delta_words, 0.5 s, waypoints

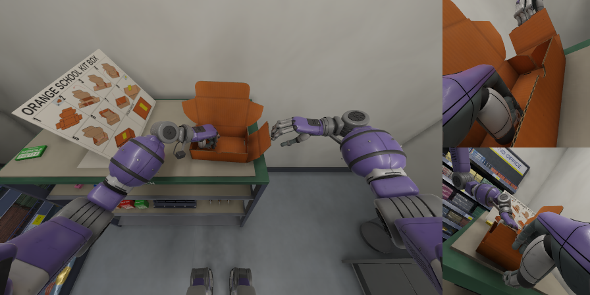R 216 416 359, -62 79 7, -78 -62 9, 40, tips 15 19 124, 21 74 125, 4 74 125, -12 75 121. L -28 481 387, 28 95 16, -82 32 -47, 0, tips 21 -44 80, 19 -39 121, 6 -44 75, -10 -40 66. Base. Head 0 52. Camera 1384, 0 79 62, 100 0 0

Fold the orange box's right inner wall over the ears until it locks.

R left 67 up 13 away 8 tipleft 2 open 1t500499500i500499500 L left 3 down 9 tipleft 1t501500500i499499500m500500500r500500500 B500500500 E501499
